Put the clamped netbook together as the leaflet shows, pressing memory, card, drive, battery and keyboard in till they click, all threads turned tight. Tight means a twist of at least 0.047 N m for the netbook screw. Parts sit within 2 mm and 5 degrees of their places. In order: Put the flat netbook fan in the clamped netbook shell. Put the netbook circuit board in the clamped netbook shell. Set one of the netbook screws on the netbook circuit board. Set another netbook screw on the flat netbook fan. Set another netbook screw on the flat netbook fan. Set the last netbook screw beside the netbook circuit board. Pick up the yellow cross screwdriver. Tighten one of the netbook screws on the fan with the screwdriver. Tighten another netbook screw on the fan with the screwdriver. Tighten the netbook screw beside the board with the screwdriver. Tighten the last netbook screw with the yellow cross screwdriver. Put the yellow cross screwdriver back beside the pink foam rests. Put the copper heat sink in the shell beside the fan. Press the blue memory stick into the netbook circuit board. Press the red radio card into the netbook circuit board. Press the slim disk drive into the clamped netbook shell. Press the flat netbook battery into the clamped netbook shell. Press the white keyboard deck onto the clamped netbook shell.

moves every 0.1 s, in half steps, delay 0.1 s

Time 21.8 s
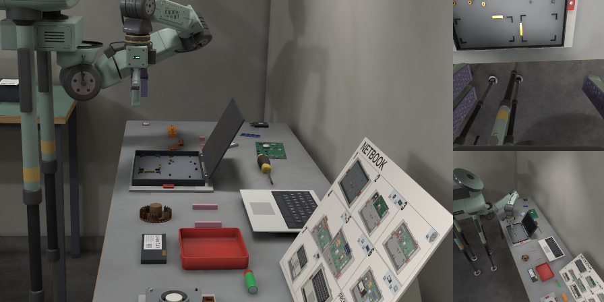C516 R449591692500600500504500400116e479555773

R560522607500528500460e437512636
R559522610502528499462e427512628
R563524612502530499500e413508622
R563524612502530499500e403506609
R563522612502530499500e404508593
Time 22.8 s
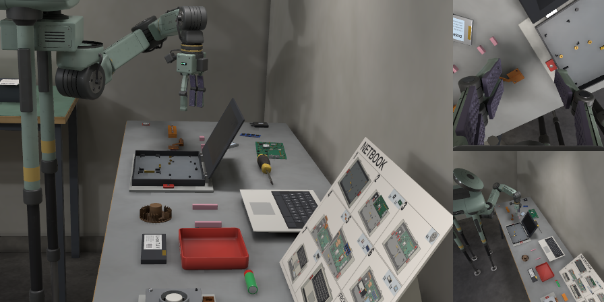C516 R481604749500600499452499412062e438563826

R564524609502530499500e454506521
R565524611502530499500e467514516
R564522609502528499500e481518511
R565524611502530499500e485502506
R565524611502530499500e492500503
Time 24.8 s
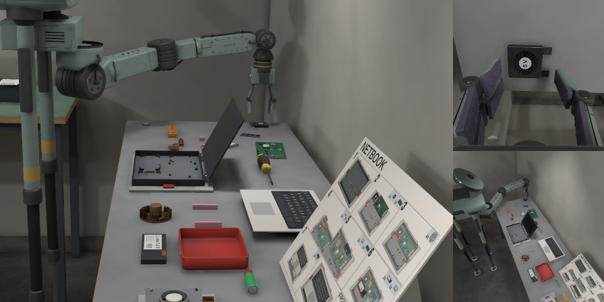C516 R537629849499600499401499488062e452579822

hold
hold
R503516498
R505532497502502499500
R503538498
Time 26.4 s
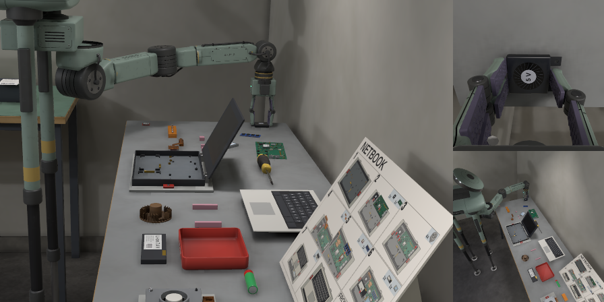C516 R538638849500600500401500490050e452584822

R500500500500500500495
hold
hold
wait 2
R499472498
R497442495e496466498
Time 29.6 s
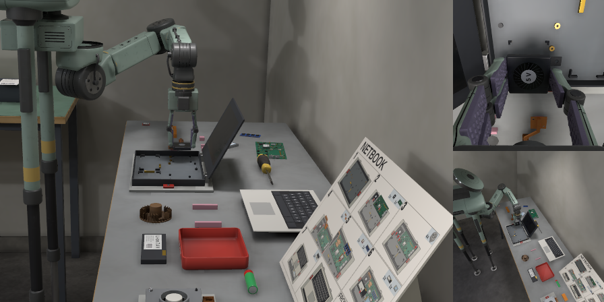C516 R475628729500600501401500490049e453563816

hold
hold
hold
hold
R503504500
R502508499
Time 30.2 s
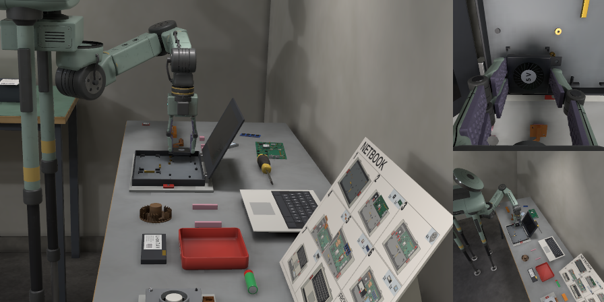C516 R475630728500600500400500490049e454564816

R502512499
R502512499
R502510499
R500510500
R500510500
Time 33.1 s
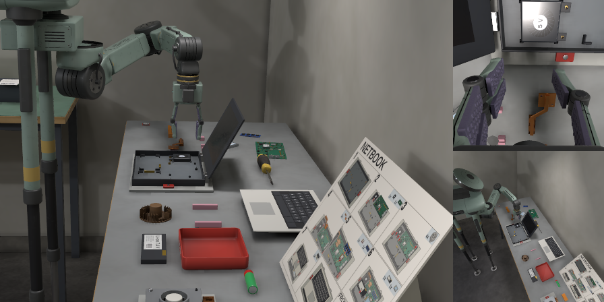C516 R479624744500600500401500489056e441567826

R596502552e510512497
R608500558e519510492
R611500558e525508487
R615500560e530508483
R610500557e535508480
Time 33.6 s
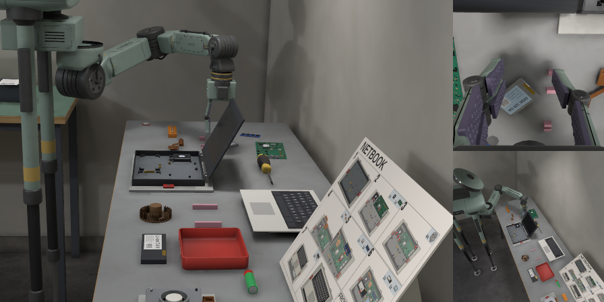C516 R504624758499600499400499490056e444570825

R604500556e538510478
R595502550e539508475
R578506540e533506477
R557512528e526508481
R536524516e517514490
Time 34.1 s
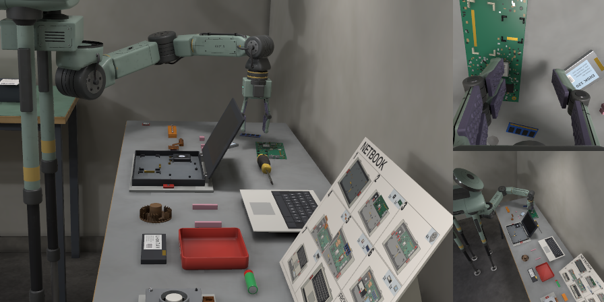C516 R530625772499600499400499490056e454573819

R521534509e509516496
R508526501
hold
hold
hold
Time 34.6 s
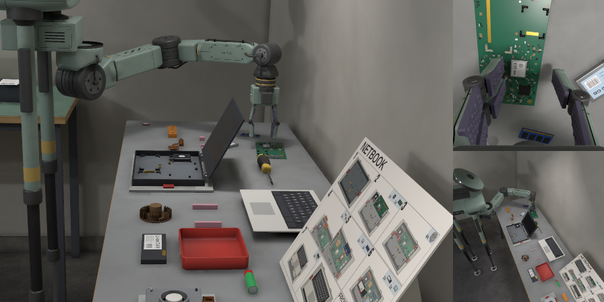C516 R535630775500600500400500490056e456576818

R512514506500508500478
R520530510500516500500
R517538510500516500500
R509534506500510500500
R504520502
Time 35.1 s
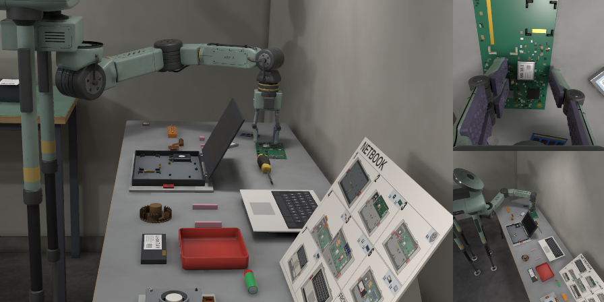C516 R538635776500600500400500498045e457579817

R502506499
hold
hold
R500500500502500499482
hold
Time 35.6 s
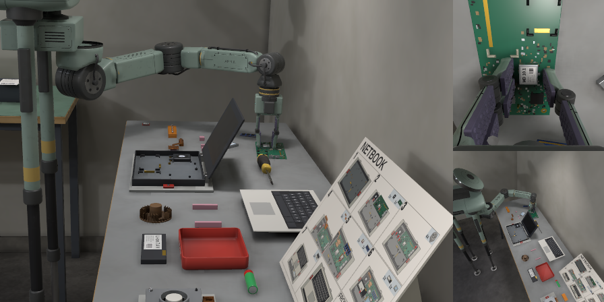C516 R539638777500600500400500500034e458581817

R500500500500500500500
hold
hold
hold
R500500500500500500493
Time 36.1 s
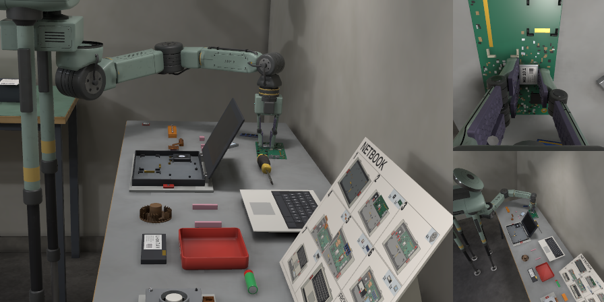C516 R539638777500600500400500500022e458581817

R500500500500500500504
hold
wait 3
R500472500
R497444500e498468497
R479428498e486458505
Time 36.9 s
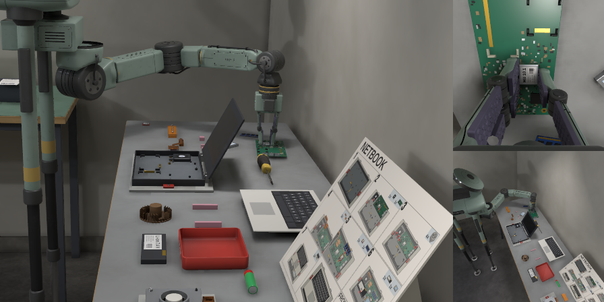C516 R539634777500600500400500500022e458580817

R454434498e467462519
R427458498498498501500e450476533
R403482498e434490545
R386496496498498501500e425498549
R376500495e416500548
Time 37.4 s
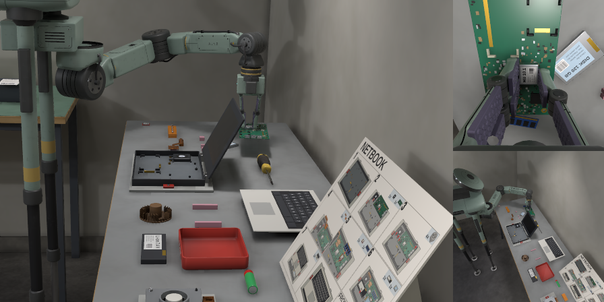C516 R521623776501600500400501499022e447572823

R372502496500498503500e411500544
R369502496500496503500e408496536
R370500494e406500533
R372500493e407506528
R372500486500498503500e408502522
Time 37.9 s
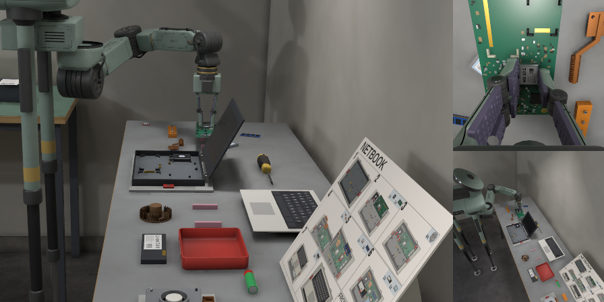C516 R487623774501600500400501497022e423571834

R377500473500496503500e422500514
R407500439e477486502
R440502405498496504500e542470487
R480502384e603454468
R509500375498498501500e633450449
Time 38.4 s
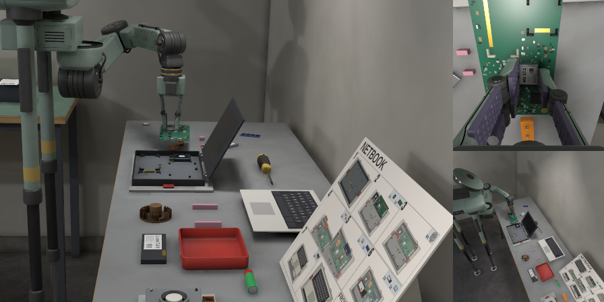C516 R463623759500600501400500494022e413568836

R524498369497498500500e645450428
R526498371497498500500e647478420
R526498371497498500500e644498409
R527500373497498500500e630502400
R525500381497498500500e613518400
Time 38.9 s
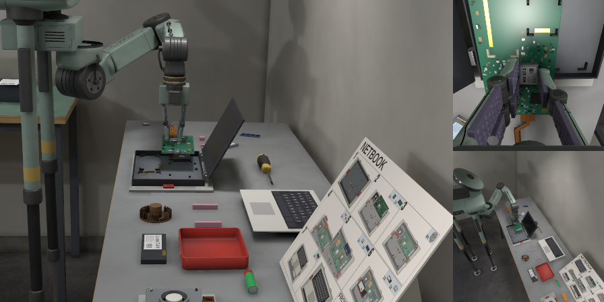C516 R469623726500600501400500492022e450559817

R522500393497498500500e590518406
R517504411497498500500
R513510436499498498500
R508524460
R504532478
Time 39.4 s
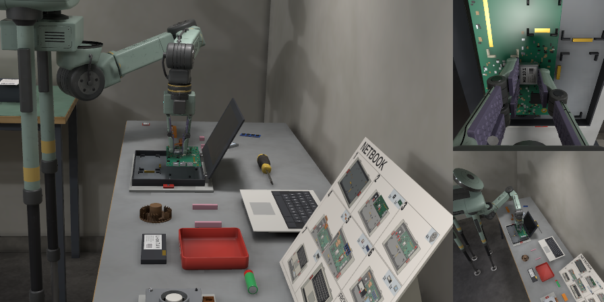C516 R474625703500600501400500491022e472561794

R503524490
hold
hold
hold
R500502500
R500506500
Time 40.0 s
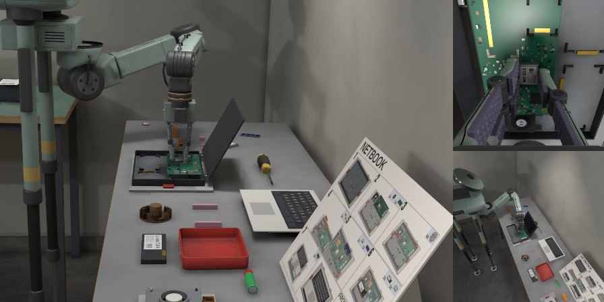C516 R475629701500600500400500491022e474563791

R500508500
R499508498
R499510498
R500510500
R500510500
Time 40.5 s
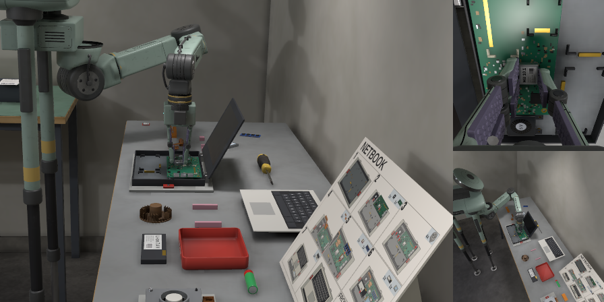C516 R474631701500600500400500491022e475564791

R500508500
R500508500
R500510500
R500510500
R500510500e500498503
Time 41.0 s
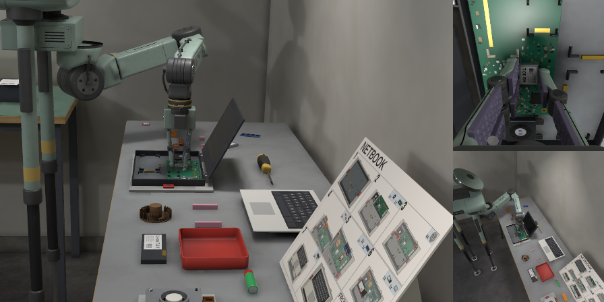C516 R474634701500600500400500491022e475565791

R500500500
hold
hold
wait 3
R500500500500500500510
R500500500500500500506
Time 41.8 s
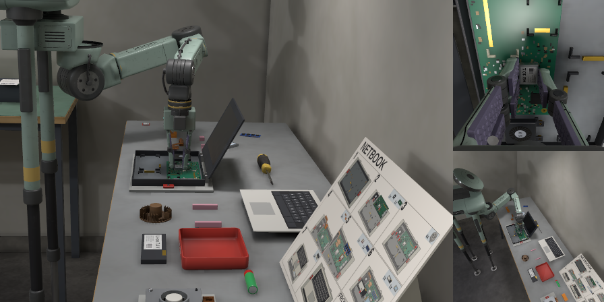C516 R474634701500600500400500491022e475565791

hold
hold
hold
hold
R500472507
R499448516
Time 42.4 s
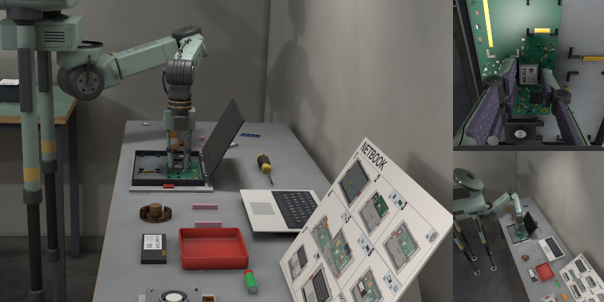C516 R474634701500600500400500491028e475565791

R494448543497498500500
R491466573496498501500
R489482601496500501500
R486494618494500499500e402534617
R485500627494500499500e381542620
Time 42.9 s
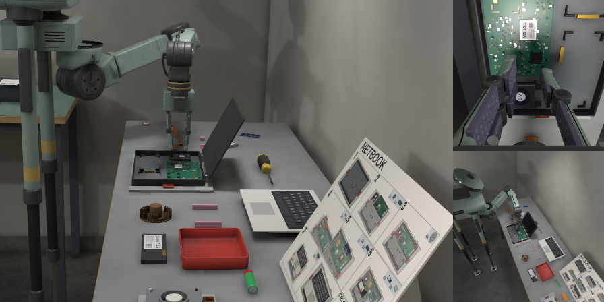C516 R473624715500600497400500490028e464565807

R484500629496500501500e369548609
R486500628496502501500e362554592
R484502629496500501500e354556575
R484502629496500501500e352556557
R485500627496500501500e356554539
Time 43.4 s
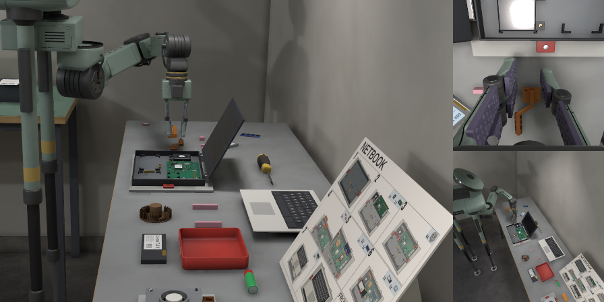C516 R469624750501600491400501490028e428579834

R486500628496500501500e354528523
R486500631496500501500e361510509
R487500623496500501500e384512500
R489502611497500500500e403492491
R490508593497500500500e426490489
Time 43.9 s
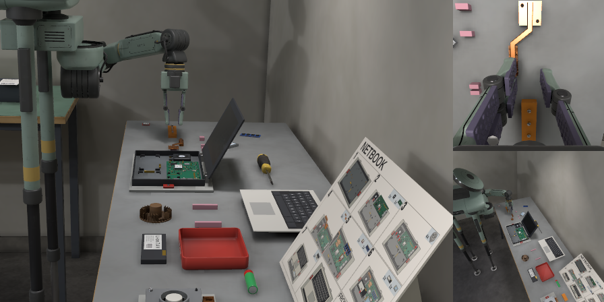C516 R465624783502599485400500490028e391587840

R491514570e453508492
R494528543498500501500e475524496
R498538521498500501500e484524499
R500528507
hold
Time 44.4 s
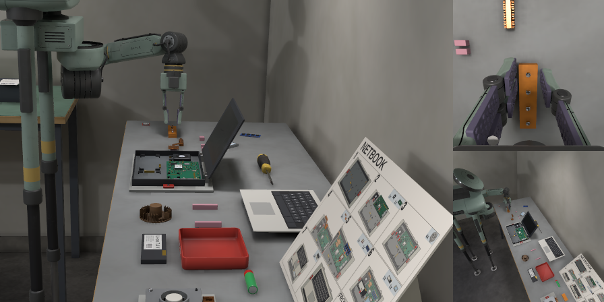C516 R463629799501598482400500490028e379590838

hold
hold
R500512500500500500483
R500524500
R500524500
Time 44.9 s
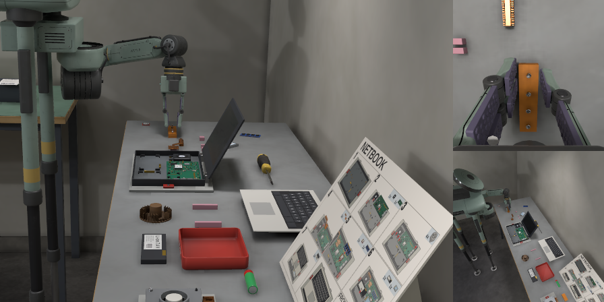C516 R463631799501598483400500490026e378591838

R500518500
R500510500
hold
hold
R500500500500500500496
hold
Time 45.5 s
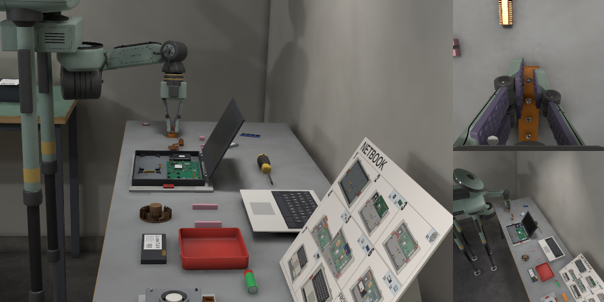C516 R463635799501598483400500490011e378594837

hold
hold
hold
hold
R500472497
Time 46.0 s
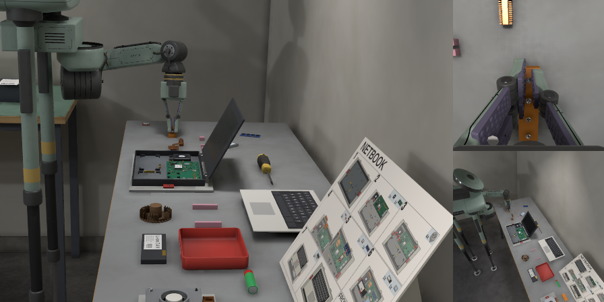C516 R463635799501598483400500490007e378594837

R501444492e508466504
R507438468499498498500
R513450439499496498500
R519474410497494500500e559466507
R525492391497492500500e572464508
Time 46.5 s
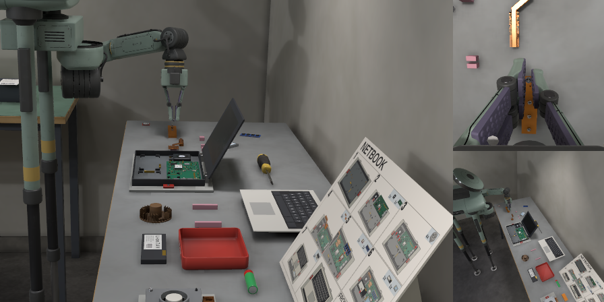C516 R465623790503598482401501488007e383587838

R524500379496492498500e588472503
R525500374496492498500e602470498
R527500370496490498500e612460491
R527502373494490499500e616460480
R528500374493492497500e622460467
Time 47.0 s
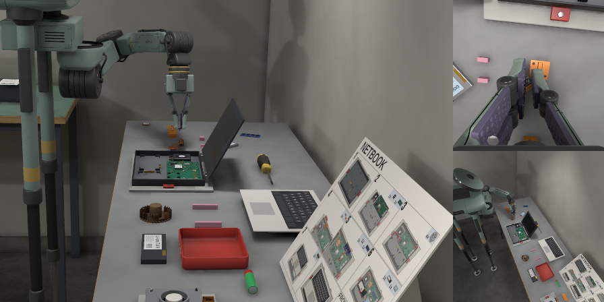C516 R472622758505598481402501480007e408576838

R527500370495492496500e628458455
R528500371495490496500e626456442
R527500370495490496500e624458429
R530500370495492496500e620460417
R528500371495492496500e611468408
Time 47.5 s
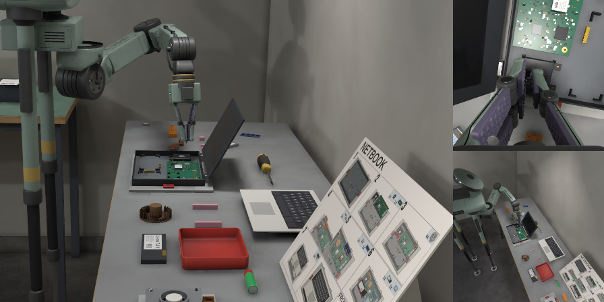C516 R479622724509597478404502472007e441564825

R529498369495490496500e609482397
R528500371495490496500e603508394
R527500377496492498500e589508394
R527502383496492498500e570498395
R522510403495492496500e547494412
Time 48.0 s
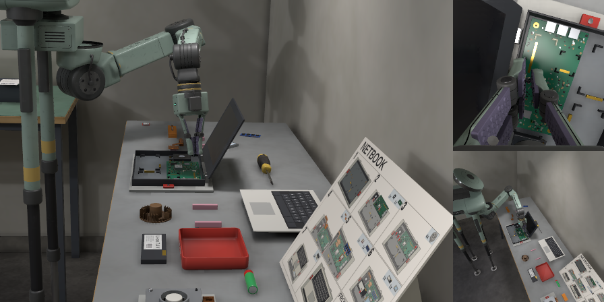C516 R486622690512596476406503465007e469561797

R518520426495494496500e534502431
R513534453496494498500e523510456
R508542477
R503530493499498498500
hold
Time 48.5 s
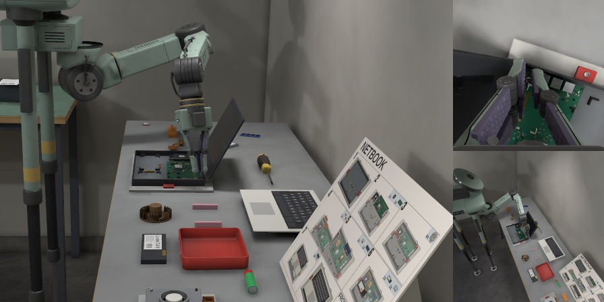C516 R489630676514596475408503460007e478562781

hold
hold
R500512500
R500520500
R500516500
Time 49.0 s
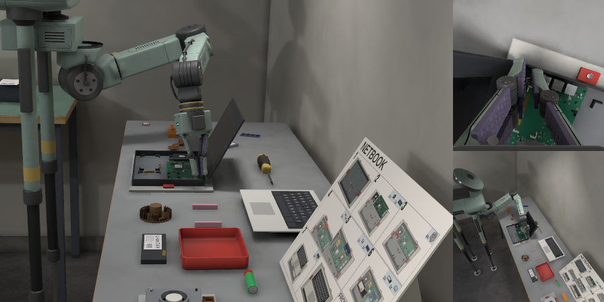C516 R489632676515596475408504460007e479563781

hold
R500500500
R502500499500498500500
hold
R500500500
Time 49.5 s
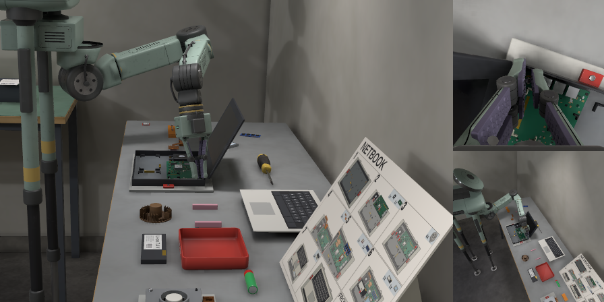C516 R489633676515596475409504460007e479564781

hold
hold
R500502500
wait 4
R502500499
hold
hold
R501500502
hold
hold
R500500500503500500500
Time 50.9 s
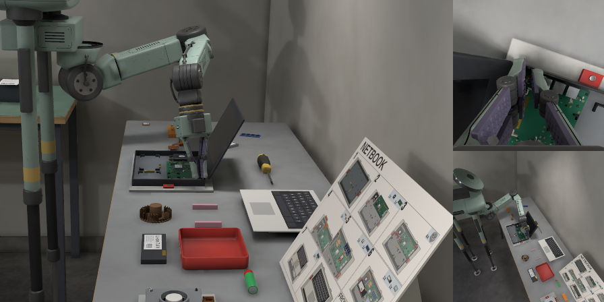C516 R489633676515596475409504460007e479564781

R500500500504500499500
R502500499504500499500
hold
R500502500
hold
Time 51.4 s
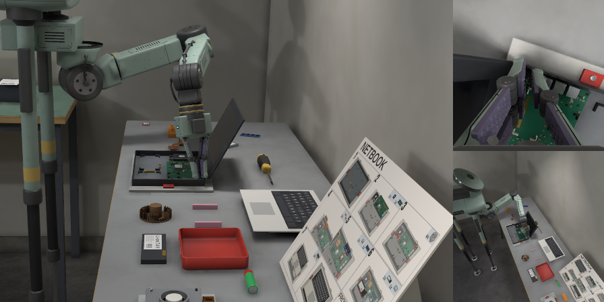C516 R489633676515596477409505460007e480563779

hold
R500500500497500500500
R500498500494500499500
hold
R500500500
hold
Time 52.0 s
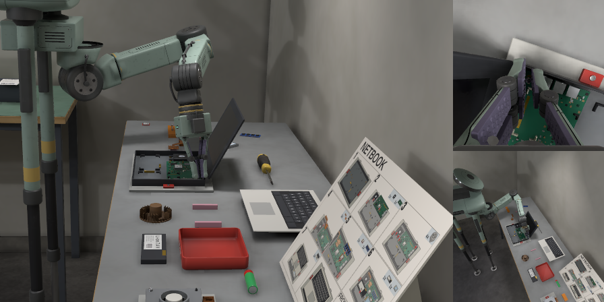C516 R489633676516596475409504459007e479564781

hold
R500500500500500503500
hold
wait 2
R500500500
R500500500503500500500
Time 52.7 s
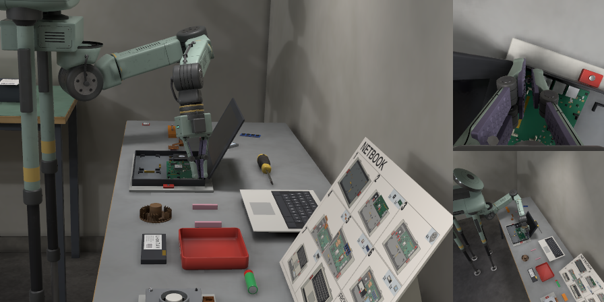C516 R489633676515596475409503459007e479564781

hold
hold
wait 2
R500500500500500503500
hold
hold
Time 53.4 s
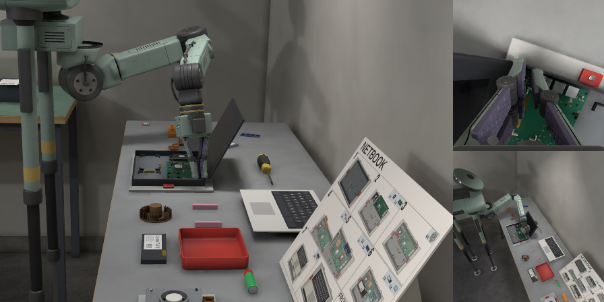C516 R489633676514596476409503460007e480564780

hold
R500502500
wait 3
R500502500500500500503
hold
hold
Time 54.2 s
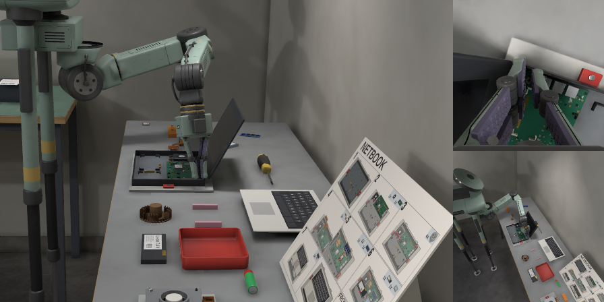C516 R489633676513596476409502460007e480564780

hold
hold
hold
R500474507e491482509
R498448518e482470520
R491450546503502500500e473476541
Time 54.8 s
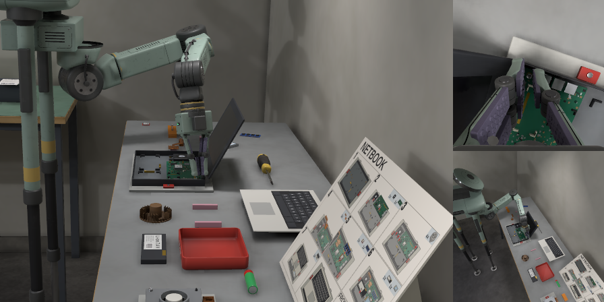C516 R489630677513596476409502459009e479563781

R484470573504506502500e465492564
R479488601505508504500e453504588
R476498621508508504500e439510603
R473502630508508504500e425516608
R472502633508510504500e414520606
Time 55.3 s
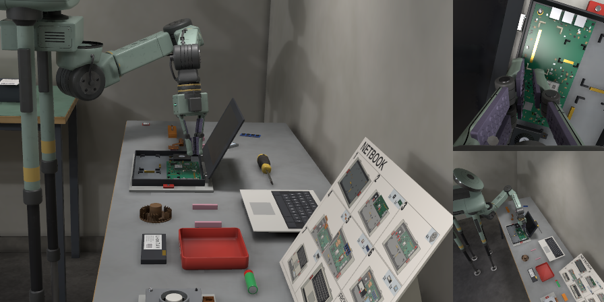C516 R484624701510597479407503465009e468561800

R472502633508510504500e403522602
R471502634509510506500e394526593
R472502633509508506500e389530582
R474502632510508503500e384532571
R472502636510510503500e375532563
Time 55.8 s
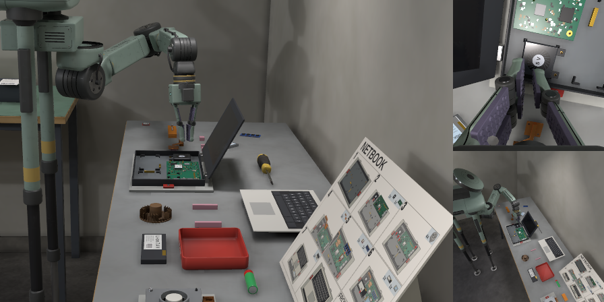C516 R477624736506599485404501472009e441568826

R471502634510510503500e373530549
R472502633508510504500e374530537
R473502630508508504500e380532525
R474500635510508503500e384528514
R474500635510510503500e391528506
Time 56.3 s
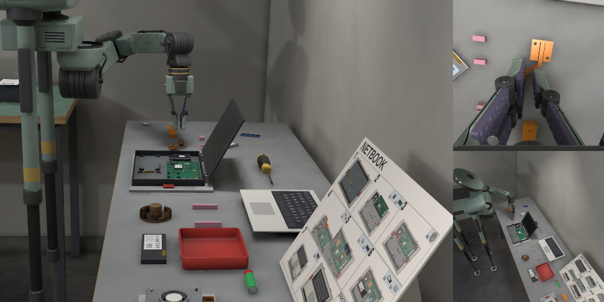C516 R469624771503600491402501480009e407577839

R474502629510510503500e406522499
R475504619510508503500e411488490
R479506598508506501500e426474486
R485512575508506501500e451490491
R491526546e479510495
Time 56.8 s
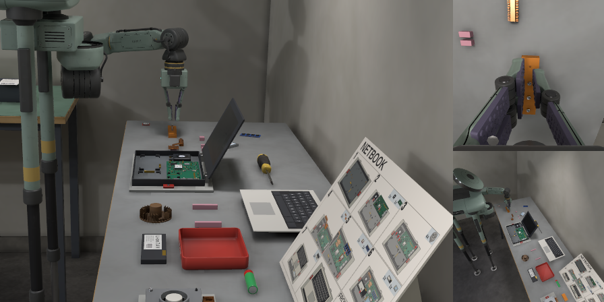C516 R463625801501600497401501488009e382579838

R496538525506504501500e487516499
R500528510
hold
R500500500
hold
R500502500500500500505
